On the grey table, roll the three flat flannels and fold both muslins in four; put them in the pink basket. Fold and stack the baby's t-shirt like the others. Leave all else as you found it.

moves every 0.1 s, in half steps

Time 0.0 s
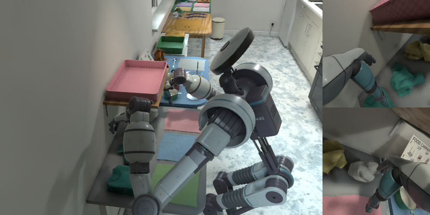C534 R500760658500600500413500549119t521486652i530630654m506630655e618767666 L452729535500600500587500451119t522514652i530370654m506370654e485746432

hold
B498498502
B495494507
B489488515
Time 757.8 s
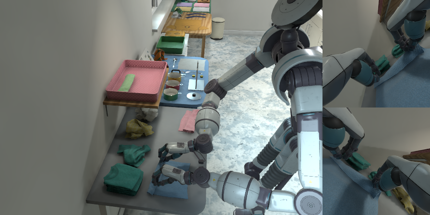C534 R500774531442581510418443496000t521552654i531564655m506563654e586724637 L494774493442581509576558470000t520452653i531432654m506432654e643725422

R478496504497500480500 L478496504497500480500t501511500i500489500m500489500e418436446
R482498503494500478500 L480496503496500478500
R484504503494500474500 L482500503496500474500t500503501
R480502505496500474500 L480498501496500474500i499500500
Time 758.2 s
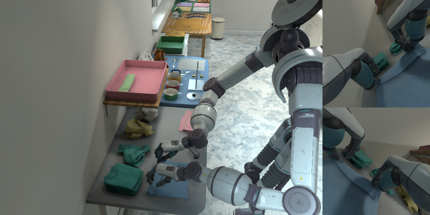C534 R497774532456589508410456497000t521552654i531564655m506563654e583721637 L490774493455589506584544469018t521461653i530423654m506423654e627712412

R478504504496500472500e478478502 L482498501496500472500
R482510503494500470500 L484502503496500468500t501499500
R482510503494500468500 L486500501496500466500
R484510503494500466500 L486500503496500466500
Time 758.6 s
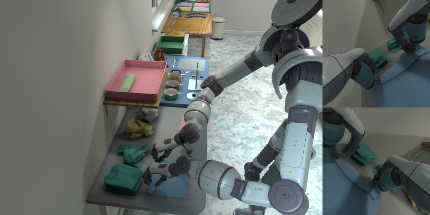C534 R494777532476597505403476498000t520553653i531564655m506562654e580718637 L488775493475597503591524468017t521461653i530424654m506423654e611701408

R482508501494500466500 L486502503496500466500
R484510503494500468500e477480492 L486502503496500466500
R488512503494500472500 L488504501496502470500
R490512503494500476500 L490504503496502474500
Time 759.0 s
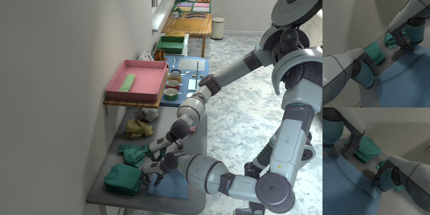C534 R492779532496600501400496499000t520553653i531564655m506562654e576714635 L487776493497600500594503467017t522461653i530424654m506423654e599696410

R492512501496500476500 L492506503496500476500
R492510501496500478500 L494508502497500480500
R496506500 L496506500499500486500
hold
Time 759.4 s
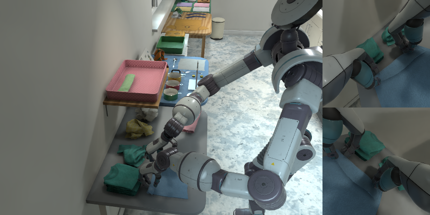C534 R491781532508600499400508499000t520553653i531564655m506562654e574713633 L486777494509600498594491467017t522461653i530424654m506423654e593696414

R500500502500500500500
hold
hold
L496502500t500502500i500498500m500498500
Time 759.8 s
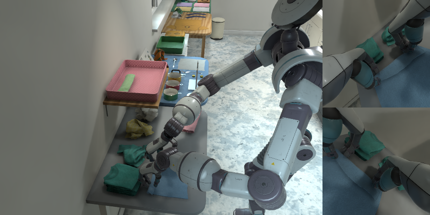C534 R491781533508600499400508499000t520553653i531564655m506562654e574713633 L486777494509600498594491467017t522461653i530424654m506423654e592695414

L494506500
L494506500t500501500m500499500
L496506502
L496508500
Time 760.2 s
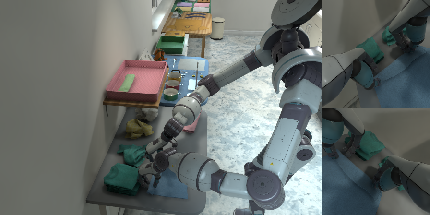C534 R491781533508600499400508499000t520553653i531564655m506562654e574713633 L485778494509600499594491467020t521462653i530422654m506422654e592696414

L498512500
L500514500
L500512500
L500512500
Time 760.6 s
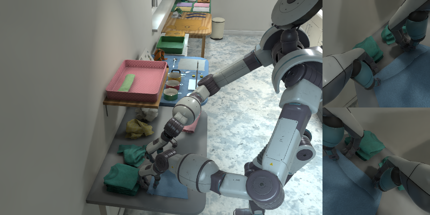C534 R491781533508600499400508499000t520553653i531564655m506562654e574713633 L485781494509600499594491467020t521462653i530422654m506422654e592697415

L500512500
L500512500498500498500
Lm500499501e494496500
hold
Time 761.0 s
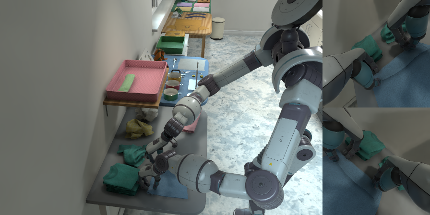C534 R491781533508600499400508499000t520553653i531564655m506562654e574713633 L485782494509600498594491467020t521462653i530422654m506422655e591698416

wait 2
Lt500498500i500501501m500503500
Lt500495500i500504501m500506500
Lt500495500i500505500
Lt500495500i500507500m500506500
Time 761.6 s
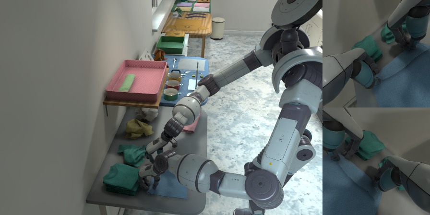C534 R491781533508600499400508499000t520553653i531564655m506562654e574713633 L485782494509600498594491467012t521459654i530425655m506427655e591697416

Lt500495500i500506500m500506500
Lt500494500i500506500m500506500
Lt500493499i500508499m500507499
Lt500497499i500508499m500507499
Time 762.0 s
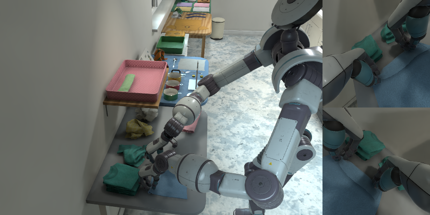C534 R491781533508600499400508499000t520553653i531564655m506562654e574713633 L485782494509600498594490467002t522455654i530432655m505433656e591697416

Li500507499m500507499
Lt500494499i500504499m500502499
Lt500489497i500505497m501502498
Lt501486496i500506497m501503497
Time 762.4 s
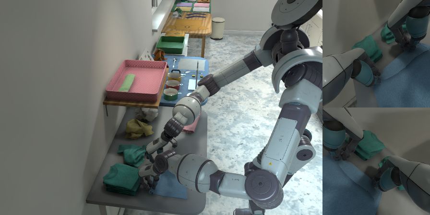C534 R491781533508600499400508499000t520553653i531564655m506562654e574713633 L485782494509600498594491467000t521456654i530437655m506437655e591697416

Lt501486496m501504498
hold
Lm500503499
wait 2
R502496500501500508500 L506496498503500508500
R506490498503500514500 L510490497503500516500
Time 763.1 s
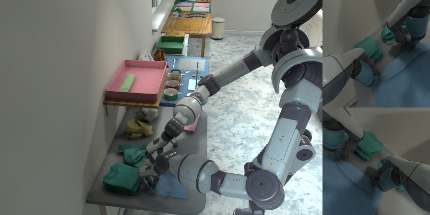C534 R491781533505600499400505499000t520553653i531564655m506562654e574713633 L485781494506600499594494467000t522456654i530437655m506437654e592697415

R510488497503500518500 L512486497504500522500
R510486497504500522500e507502512 L510484499504500522500
R512490499506500526500 L512486497504500526500
R514488497506500530500 L514488499506500532500
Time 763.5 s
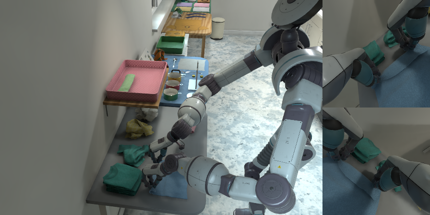C534 R493777532489599502401489499000t520553653i531564655m506562654e576714636 L486778493489599501594510467000t522456654i530437655m506438654e599697411

R518490497506500532500 L518492499506500534500
R518488497506500536500 L520490497506500536500
R518488497506498536500 L518488497506500536500
R518492497506500532500t501499500i499500500m500502501e516514505 L518492497504500534500
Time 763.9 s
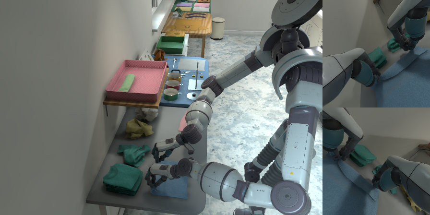C534 R495775532466594506406466497000t520552653i531564655m506562654e580718637 L489775493466594506588534468000t521456654i530437655m506438654e613702408

R510496499504500522500 L510494499502500522500
hold
R498502500t501501499i500499499 L498500500
Rt501502499i500498499
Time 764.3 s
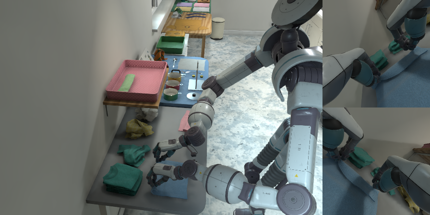C534 R496774532460591507409460497000t520551653i530565655m506564655e581719638 L490775493460591506586540468000t521455654i530437655m506438654e620707410

hold
Rt501503499i500498499m500500499
hold
Rt501504499i500497499
Rm500499500
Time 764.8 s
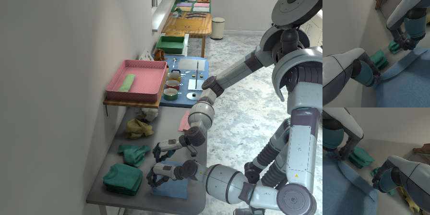C534 R496774532460591507409460497000t520551653i530565655m506564654e581719638 L490775493460591506586540468000t521455654i530437655m506438654e620707410

R496502500499500492500t501502499i500499499m500501500 L496502500500500494500
R492502501497500480500t501495500i500505500m500506501 L490506503499500482500
R488500503494500472500t501488500i500511500m500509500 L482506501496500472500
R486500503494500468500t501487500i500512500m500512500e480478497 L482510501494500466500
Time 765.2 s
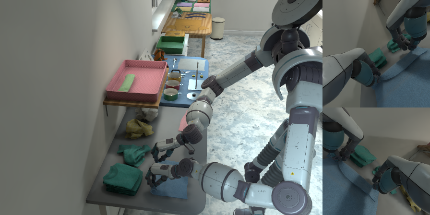C534 R495775532470595505405470498003t521547653i530570655m506569654e580718637 L488776493469595505590530468000t521456654i530437655m506438654e612702409

R486502503496500466500t500491500i499508500e476476496 L482510501494500466500
R486498501496500466500e475478492 L484508503496500466500
R490504501494500468500e481484491 L488510501496500468500
R490502503494500474500 L490508501496500474500
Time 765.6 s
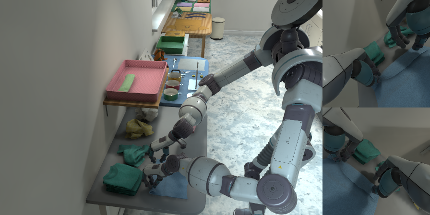C534 R493775532492600502400492499019t521538653i530578655m506578654e575714636 L486779493492600501594508467000t521456654i530438655m506438654e599696411

R492506503496500478500 L492508501497500480500e463488513
R494510502497500480500 L494512502499500482500t501486496
R494506500497500486500 L494506502499500486500
R496500500
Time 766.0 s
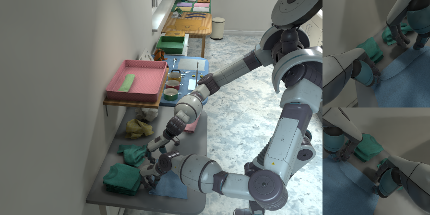C534 R493777532506600500400506499020t521538653i529578655m506578654e573712634 L485780494504600499594496467000t521456654i530438655m506438654e593695413

R500500500500500498500 L500502500
R500498500
hold
R498500500
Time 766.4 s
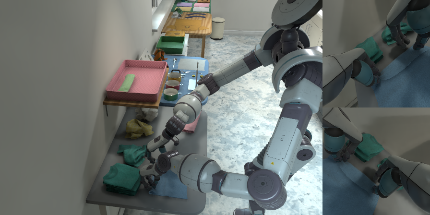C534 R493777532507600499400507499020t521538653i529578655m506578654e573712634 L485780494505600499594495467000t521456654i530438655m506438654e592695413

R496504500500500498500
R496508500500500496500
R496506500498500496500
R496508500
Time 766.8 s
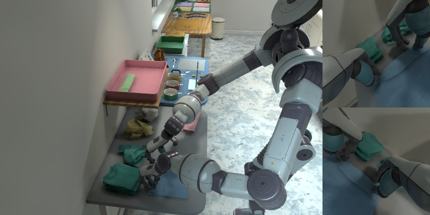C534 R492778532509600499400509499020t521538653i529578655m506578654e573712633 L485780494505600499594495467000t521456654i530438655m506438654e592695413

R496510502500500498500
R500512500
R500510500
R500512500
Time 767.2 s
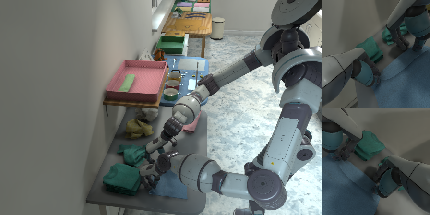C534 R492780532510600499400510499020t521538653i529578655m506578654e573713633 L485780494505600499594495467000t521456654i530438655m506438654e592695413

R498512502
R500510500
R500504500
hold
